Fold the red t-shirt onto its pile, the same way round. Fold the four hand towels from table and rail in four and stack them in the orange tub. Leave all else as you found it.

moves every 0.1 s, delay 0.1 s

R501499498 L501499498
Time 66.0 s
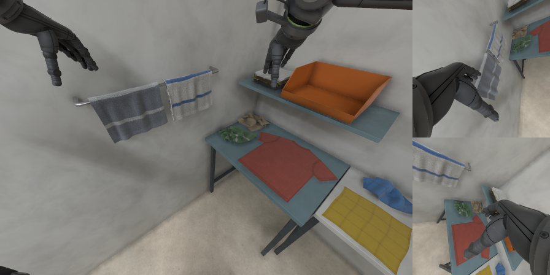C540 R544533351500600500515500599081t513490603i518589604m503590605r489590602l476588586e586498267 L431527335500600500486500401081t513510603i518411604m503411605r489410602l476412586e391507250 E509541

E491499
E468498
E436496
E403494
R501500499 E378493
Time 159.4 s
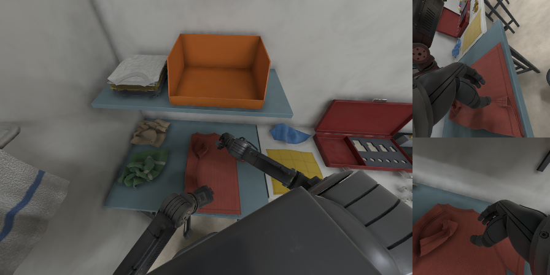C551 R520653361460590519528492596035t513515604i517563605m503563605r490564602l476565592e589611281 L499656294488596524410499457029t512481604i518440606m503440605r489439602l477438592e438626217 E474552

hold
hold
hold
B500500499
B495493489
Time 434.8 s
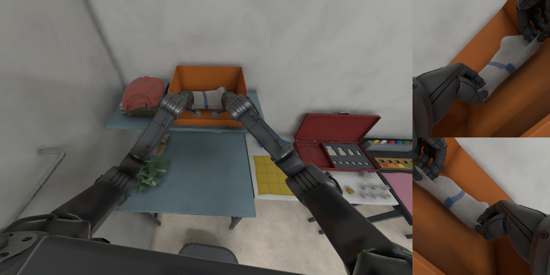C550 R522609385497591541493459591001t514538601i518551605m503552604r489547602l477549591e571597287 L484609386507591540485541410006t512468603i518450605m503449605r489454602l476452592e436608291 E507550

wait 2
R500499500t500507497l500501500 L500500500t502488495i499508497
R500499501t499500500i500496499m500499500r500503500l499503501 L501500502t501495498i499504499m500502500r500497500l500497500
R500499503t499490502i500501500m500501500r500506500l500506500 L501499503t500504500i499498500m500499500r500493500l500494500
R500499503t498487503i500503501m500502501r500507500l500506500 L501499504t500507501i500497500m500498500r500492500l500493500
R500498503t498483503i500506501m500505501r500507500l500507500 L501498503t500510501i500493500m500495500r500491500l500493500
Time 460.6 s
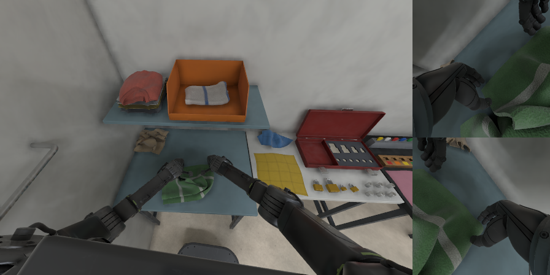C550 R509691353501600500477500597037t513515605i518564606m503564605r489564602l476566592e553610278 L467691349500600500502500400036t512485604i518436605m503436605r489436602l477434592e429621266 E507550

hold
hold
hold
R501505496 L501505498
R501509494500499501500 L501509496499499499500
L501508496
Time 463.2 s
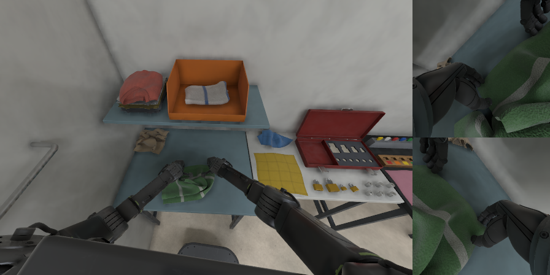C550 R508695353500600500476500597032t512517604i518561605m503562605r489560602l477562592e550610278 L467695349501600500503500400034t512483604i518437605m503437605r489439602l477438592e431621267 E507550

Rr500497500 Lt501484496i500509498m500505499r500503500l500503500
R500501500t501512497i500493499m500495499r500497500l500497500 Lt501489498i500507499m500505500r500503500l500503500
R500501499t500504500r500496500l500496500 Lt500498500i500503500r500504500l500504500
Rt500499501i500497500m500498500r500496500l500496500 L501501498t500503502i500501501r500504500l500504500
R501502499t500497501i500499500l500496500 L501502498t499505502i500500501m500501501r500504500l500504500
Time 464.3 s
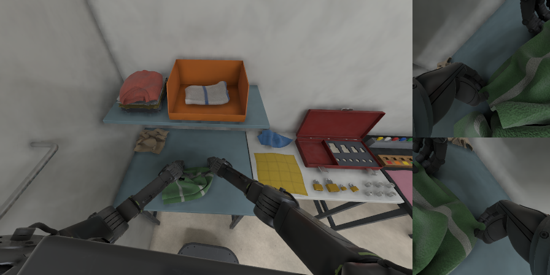C550 R508695353500600500476500597012t513530602i517554605m503555605r489551602l477552592e549610279 L468695349501600500503500400013t513471603i518447604m503444604r489449602l477448592e431621267 E507550

Rt499491502i500503500r500506500l500507500 Lt500508502i500495501m500497501r500492500l500492500
Rt500491502i500503500m500502500r500506500l500506500 Lt500508502i500494501
Rt500490502 Lt499507501i500494501m500497501
Ri501500500m500499500r500500499l500499500 Li500497501m500499501r500501500l500501500
R501502498r500499500l500499500 Lt500505501
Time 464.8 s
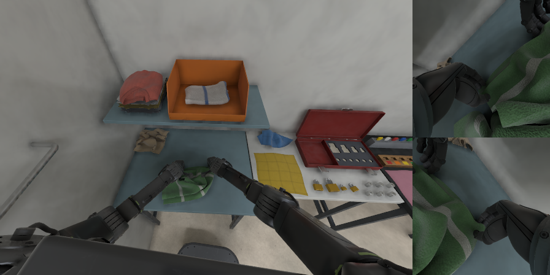C550 R508695353500600500476500597018t513527603i517557605m503558605r489558603l477559592e549610279 L468695349501600500503500400020t513476604i517444605m503443605r489441602l477440592e431621267 E507550

Rt500496502i500497500m500498500r500497500l500497500 Lt500501501i500500501m500501501r500503500l500503500
Rt500500501m500499500r500495500l500495500 L500502499t500497500r500505500l500505500
Rt501508498i499494498m500498499r500495500 Lt501490498i500504499m500502499r500505500l500505500
Rt502515495i500491497m500496498r500495500l500496500 Lt502483495i500508498m500505499r500505500l500505500
Rt502516495i500491498m500495499 Lt502483494i500509497m500505498
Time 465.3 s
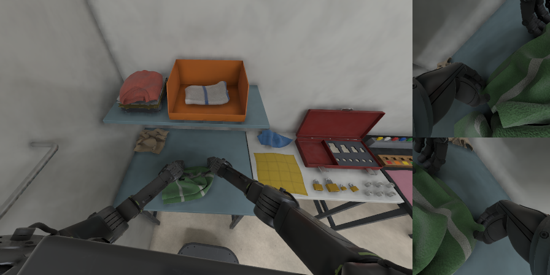C550 R508695353500600500476500597012t513529603i517552604m503555604r489552602l477553592e549610279 L468695349501600500503500400011t513470603i517447605m503446604r489448602l476446592e431621267 E507550

Lt501489496i500507498r500502500
Rl500499500 L500502498t500493498m500503500r500502500l501502500
Rt501511496i499493498m500497499r500497500l500498500 Li500505499m500503500
Rm500496499l500497500 Lt500493498
R501502499t501512496i500492498 L501503499t500492497i500507498m501504499r500502500l500502500
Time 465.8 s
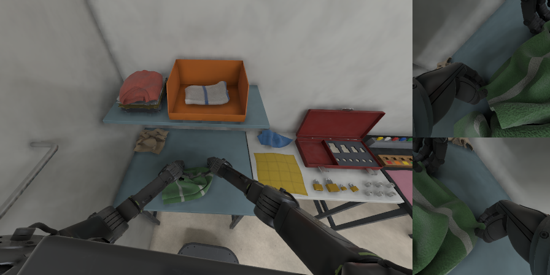C550 R508695353500600500476500597007t513532602i517551605m503552604r489550603l476551592e549610279 L467695349501600500503500400004t514465602i518449604m503448604r489451602l477449592e431621267 E507550

Rr501497499
hold
Rt502513495i499492497m501496499l500499500 Lt500491497m500504499
Rr500497499 Li499507498
Lr500501500
Li499508498l500501500
Lm500504499
Lr500501500
Ri500491497 L500502498t501490496m500504499l500501500
Li500508497
Lr500501500
L500503499i500509497l500501500
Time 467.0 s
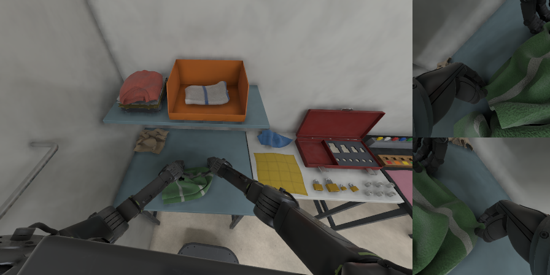C550 R508695353500600500476500597006t513533603i517551605m504551605r489549603l476549592e549610279 L468695349501600500503500400002t514465602i517450605m503451604r490455602l477453592e431621267 E507550

hold
hold
Lm500503499
hold
Lt501489496
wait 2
R501494498501501500500 L500495498501500500500
R501486498502501500500 L500485497502500501500
R502472497504501501500l500499500 L501472496504500501500
R503460495507501501500r500497500 L501460495506500501500r500501500
R506453492510501502500m500496499 L503453492510501501500m501504499l500501500
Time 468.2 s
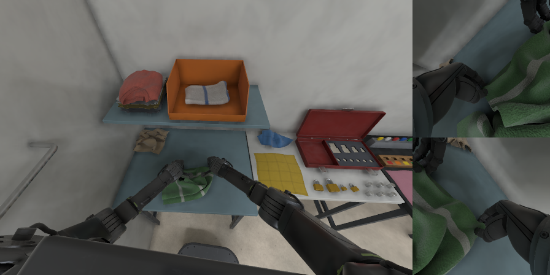C550 R509690352499600502477498597005t513533603i517550605m504551605r489549602l476548592e558612275 L468690347500600502503502400001t514464602i517450605m503451604r490455602l477453592e428621263 E507550

R508451490513502503500 L506451490512501501500i500510497
R511451489514503503500 L508451489514501500500
R513451489515503503500t501513495e536506479 L510452490515501500500e489500481
R514452488515503503500e534504479 L511452489516501500500t500488495e491500482
R514452488515503504500e531503479 L512452489516501500500
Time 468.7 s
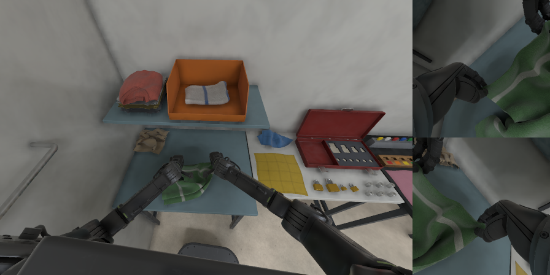C550 R512671349497598519480480596005t513533603i517550605m504550605r489548603l476548592e573615267 L470671345499598519502519402001t514464603i518450605m504452605r490456602l477454592e422621255 E507550

R515452488515503503500i500491497e528502479 L514452489515501500500
R515452487514503503500e526501481 L514452490514501500500r500501500
R516452488514503502500 L514452491513502500500
R516455488512503502500t501513495 L514455491512502500500
R512467492509502501500 L510467493509501500500
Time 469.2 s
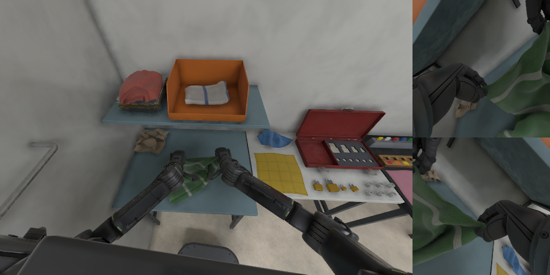C550 R517652346494592538485462591004t513534603i518551605m504551605r489548603l476548592e584615260 L475652342500593538500538407001t514464602i518450605m504452605r490456602l477454592e421622250 E507550

R507480495
Ri499490497l501499500 Li499511496
L501498499
Rr501497499
Rm500495498
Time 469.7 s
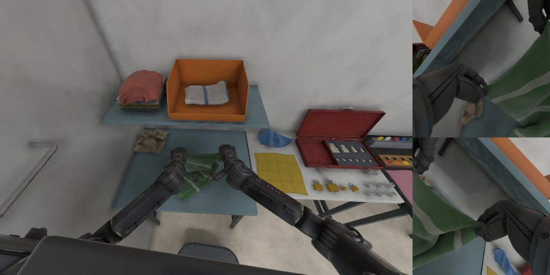C550 R520645344494590543486456589004t513534603i517551606m504551605r489548603l477547592e586615258 L477646341500590543500543410001t514464602i518449605m504452605r490456602l477454592e421622249 E507550

Ri500490496
hold
hold
hold
hold
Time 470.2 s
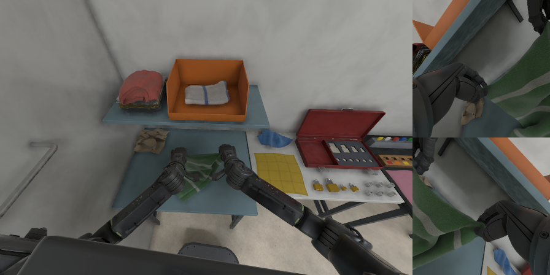C550 R520645344494590543486456589004t513534603i518551605m504550605r490547603l477547592e586615258 L477646341500590543500543410001t514464602i518449605m504452605r490456602l477454592e422622249 E507550

R505484496504500501500 L505483497504501500500
R511469493508501502500 L510467494508501500500
R515457489511502502500e519494489 L514455491511501500500e504501499
R516453487512503502500 L515452490513501500500e505501500
R516452487512503502500 L514452490512501500500
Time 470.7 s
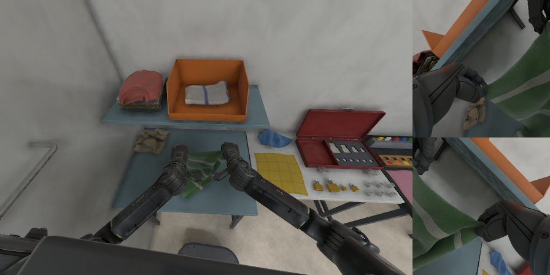C550 R523636343493586550488449585004t513534603i518550605m504550605r490547603l477547592e591614255 L480636340501586550499550414001t514464602i518449605m504451605r490456602l477454592e423623249 E507550

R514452488511503502500 L512452491512502500500
R513452488510502501500 L511452491510502500500l500501500
R511452488509502501500 L510452491509502499500
R511452488509502501500e513492499 L509451491509502499500e507501511
R510452487509502501500e512491502 L509451491509502499500e509502512
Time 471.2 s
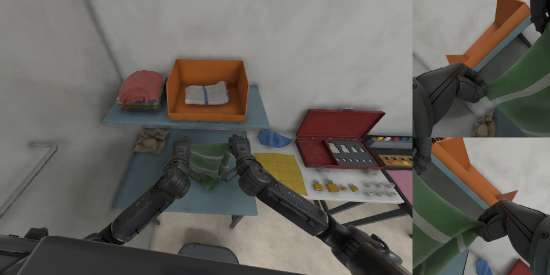C550 R528619339493579561492438578004t513534603i518550605m504550605r490547603l477547592e595612252 L485619337502579561497562421001t514464602i518449605m504451605r490456602l477455592e425623250 E507550

R510451487509502501500 L509451491508502500500e518505506
R509452488508502500500 L508453491508502500500e528508499
R507458489507502500500 L506458491507502500500e531508494
R505467491505502500500r500498499 L504467493506501500500e524506496
R503479494 L502479495
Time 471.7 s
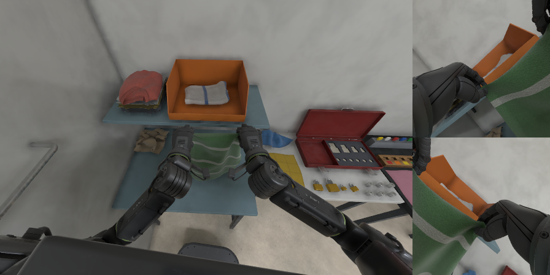C550 R532598334494571570494429571004t513534603i518550605m504550605r490547603l477547592e600608254 L488598334504571570495570429000t514463602i518449606m504451605r490456602l477455592e434626251 E507550

hold
R500495498501500500500 Lm500505498
R500498499501500500500 L499498499
hold
hold
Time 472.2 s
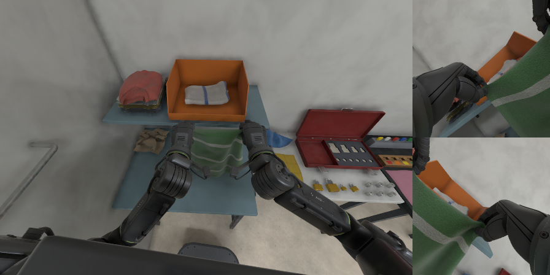C550 R532595334495569572495428569004t513534603i518550605m504550605r489547603l477547592e600608254 L489594334504569572495572431000t514463602i518449606m504451605r490456602l477455592e436626251 E507550

hold
hold
R499500499 L499500499
R498500499 L498500499
hold
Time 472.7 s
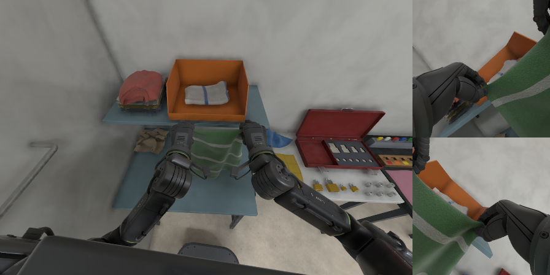C550 R532595334495569572495428569004t513534603i518550605m504550605r489547603l477547592e600608254 L489594334504569572495572431000t514463602i518449606m504451605r490456602l477455592e436626251 E507550

hold
hold
hold
hold
hold
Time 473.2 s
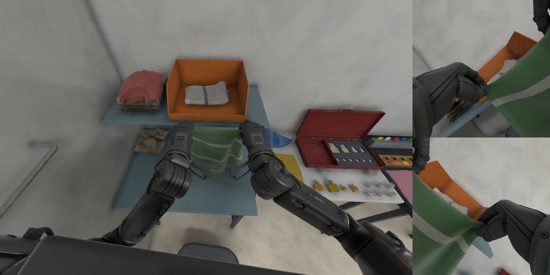C550 R532595334495569572495428569004t513534603i518550605m504550605r489547603l477547592e600608254 L488595334504569572495572431000t514463602i518449606m504452605r490456602l477455592e435626251 E507550

hold
hold
hold
hold
hold
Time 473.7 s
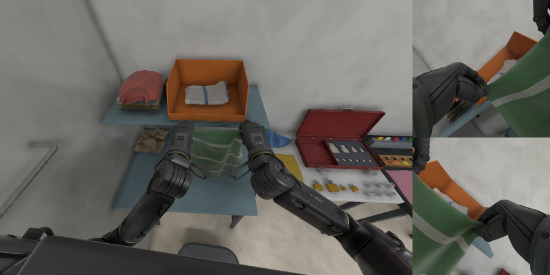C550 R532595334495569572495428569004t513534603i518550605m504550605r489547603l477547592e600608254 L488595334504569572495572431000t514463602i518449606m504452605r490456602l477455592e435626251 E507550

hold
hold
hold
hold
hold
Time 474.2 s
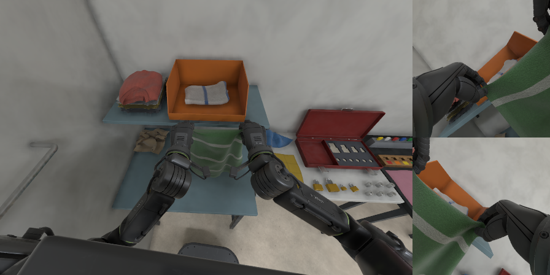C550 R532595334495569572495428569004t513534603i518550605m504550605r489547603l477547592e600608254 L488595334504569572495572431000t514463602i518449606m504451605r490456602l477455592e435626251 E507550

hold
hold
hold
hold
hold
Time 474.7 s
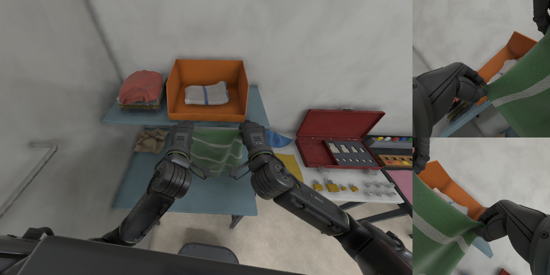C550 R532595334495569572495428569004t513534603i518550605m504550605r489547603l477547592e599608254 L488595334504569572495572431000t514463602i518449606m504452605r490456602l477455592e435626251 E507550

hold
R499503495 L499504496
R498508492499500500500 L498509492499501500500
R497515486498500500500 L496516487498501499500
R496520482497501500500 L495521482497501499500
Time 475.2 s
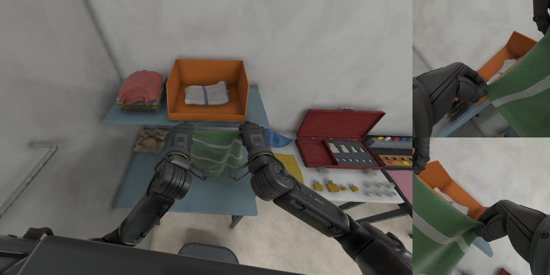C550 R532596332495570572495428569004t513534603i518550605m504550605r489547603l477547592e599609252 L488596332505570572495572430000t514463602i518449606m504452605r490456602l477455592e434626248 E507550

R495524478497501500500 L495524479497501500500
R495525476497501500500 L495525477497501500500
R495526473497501500500 L495526475497501500500
R495525472497501500500 L495526474
R495525473 L496526475498501500500
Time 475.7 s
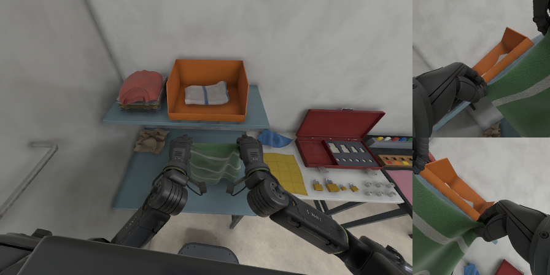C550 R530605325495572569496431572004t513534603i518550605m504550605r489547603l477547592e599612246 L487605325506572569494569428000t514463602i518449606m504452605r490456602l477455592e429625238 E507550

R496524478498501499500e499504481 L496525480498501501500e483492476
R497524489498502499500e498504489 L496524491498501501500
R497522500 L497522502498502500500
R498516505 L497515506499501500500
L498509505
